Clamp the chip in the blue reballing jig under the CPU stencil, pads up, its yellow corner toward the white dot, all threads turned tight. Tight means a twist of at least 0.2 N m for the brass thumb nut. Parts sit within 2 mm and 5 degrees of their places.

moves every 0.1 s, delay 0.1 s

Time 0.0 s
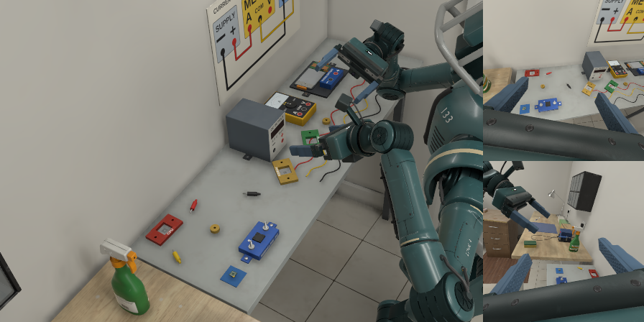C543 R532709531432506427431460561110e585768610 L515712487438549561575515564110e560722389

hold
R500497500 L500497500
R500490500e500490500 L500490500e500490500
R500482500e500482500 L500482500e500482500
R500476500e499476500 L500476500e501476500
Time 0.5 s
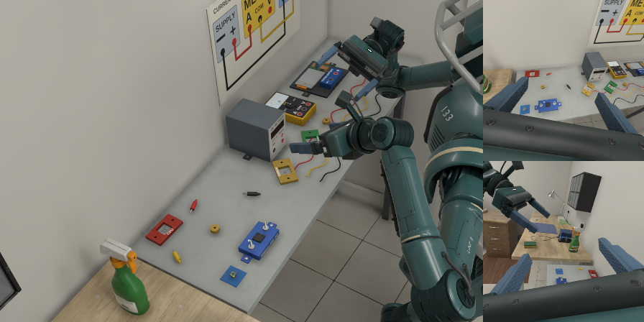C543 R531704531432506427431460561110e584764610 L515708487438549561575515564110e561717389

R500475500e497475500 L500475500e502473500
R500476500e498477500 L500476500e502475500
R500481500e501481500 L500481500e499482500
R500489500e505488500 L500489500e496491501
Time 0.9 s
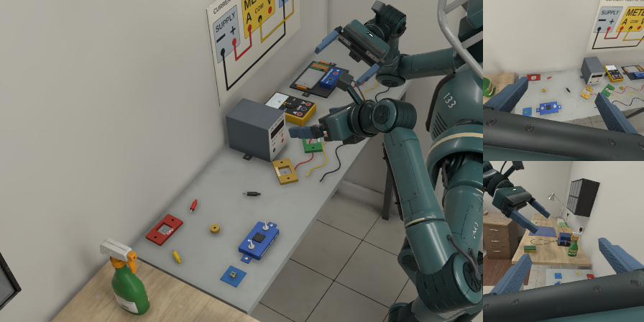C543 R532695531432506427431460561110e584754610 L515698487438549561575515564110e561707389

hold
hold
hold
hold
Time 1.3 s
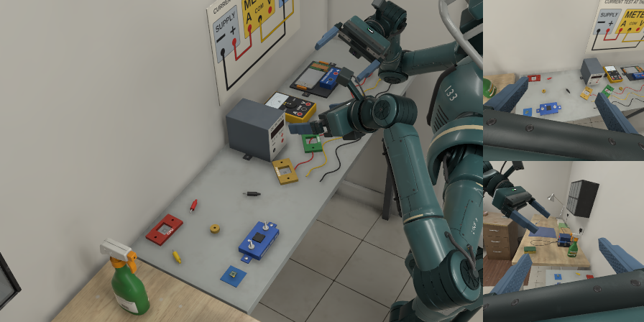C543 R531694531432506427431460561110e585753610 L515697487438549561575515564110e560707389

hold
B502498498
B507491491
B514482481
B520475474
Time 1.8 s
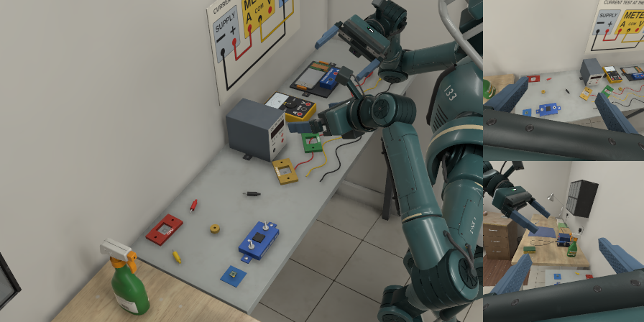C543 R531694534431506428432460562110e586753615 L514697491439549562576515563110e556707395

B522472471
B521473473
B516479479
B509489488
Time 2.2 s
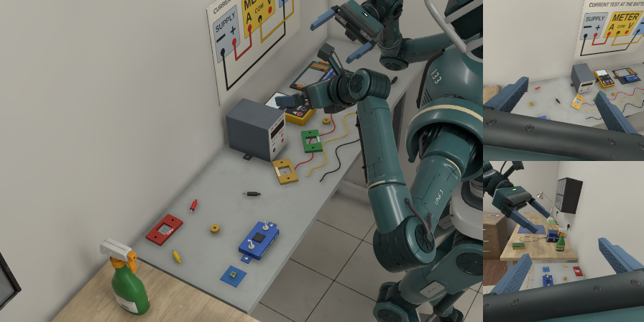C543 R530694557425506434437460567110e591753631 L509697515444549567581515557110e544707414

hold
hold
hold
hold
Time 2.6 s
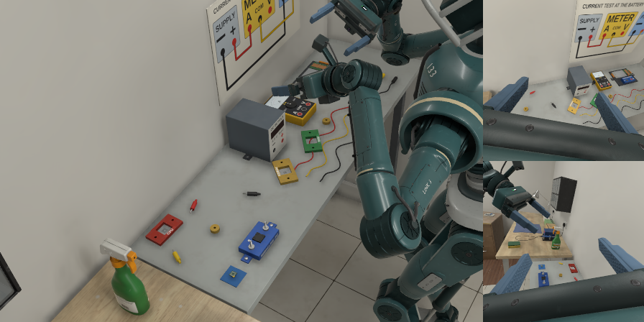C543 R530694559424506435438460568110e592753632 L508697518445549567582515556110e543707415

hold
hold
hold
L494512494500496493500
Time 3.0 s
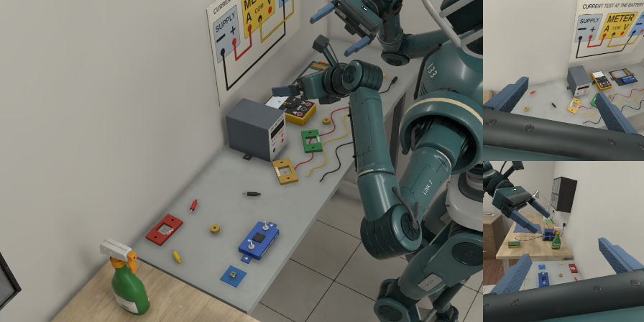C543 R530694559424506435438460568110e592753632 L508697518445549567582515556110e543707415

L487526488500490486495
L479540481500484479500
L475549476500479475492
L473555473499475473500
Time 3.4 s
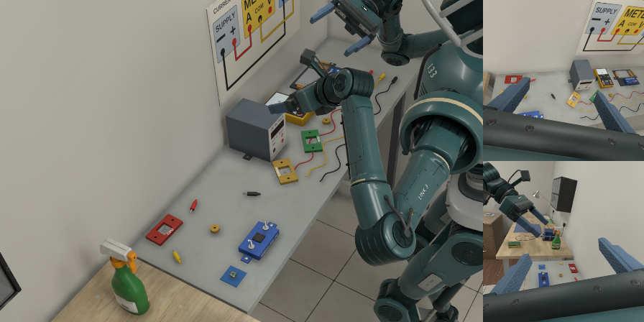C543 R530694560424506435438460568110e592753632 L502710512447561559572497569101e539718417

L472557472498473474491
L472557471498471476500
L472556471497469478491
L473556471496468480500e504485494
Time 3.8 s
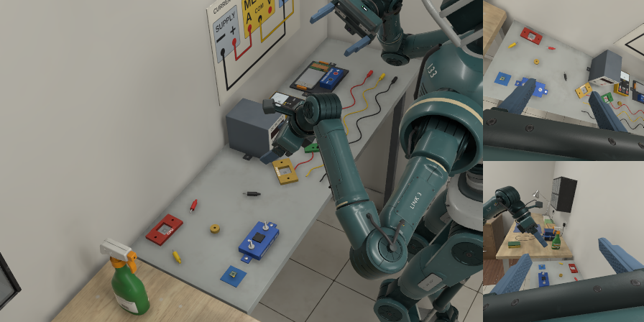C543 R530694560424506435438460568110e592753632 L490734500454580538535476591084e540726418

L473554471495467483491e501457494
Re500500500 L477547474495470487500e500433498
L480538476496474491500e496424509
L482537480496476492491e487429523
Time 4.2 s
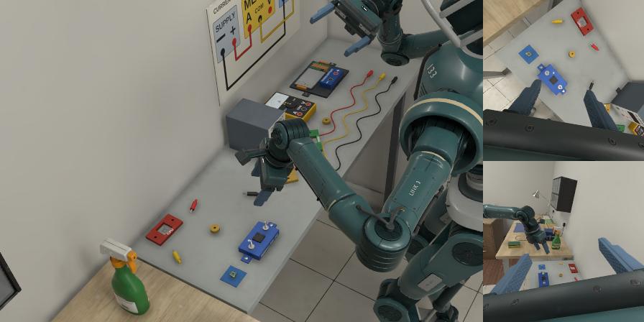C543 R530694559424506435438460568110e591753632 L480755489463592515487479597071e540703418

L478541477495473493500e478447533
L476547474493469493491
L474550472492466494500
L474551472491465496491
